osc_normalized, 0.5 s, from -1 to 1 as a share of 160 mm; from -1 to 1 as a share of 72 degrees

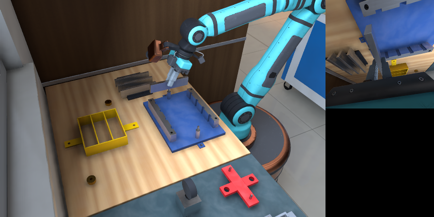R 406 -155 123, 39 -16 -91, 36 93 -1, 12. Camera 1054 467 765, -53 -54 -66, -71 70 0

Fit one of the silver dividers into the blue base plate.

[0.003, 0.089, -0.127, 0.000, 0.000, 0.000, 1.00]
